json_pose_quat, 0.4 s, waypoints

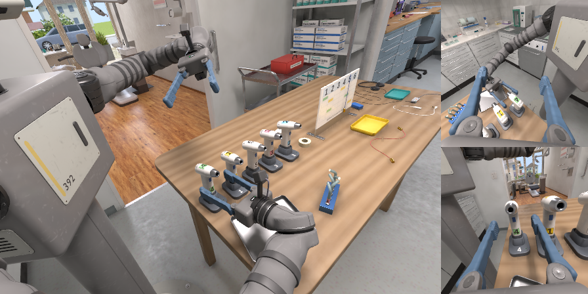R 394 61 955, -62 78 -9, 78 62 0, 79. L 363 147 1201, -16 -93 -34, -93 25 -25, 124. Camera 417 -403 1392, 1 83 -56, 99 -9 -12
{"right": {"position": [0.394, 0.061, 0.955], "rotation": [0.609, -0.320, -0.664, -0.293], "gripper": 0.079}, "left": {"position": [0.363, 0.147, 1.201], "rotation": [0.385, 0.437, -0.691, 0.428], "gripper": 0.124}}

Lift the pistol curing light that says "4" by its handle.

{"right": {"position": [0.370, 0.093, 0.951], "rotation": [0.607, -0.323, -0.662, -0.297], "gripper": 0.050}, "left": {"position": [0.363, 0.146, 1.201]}}
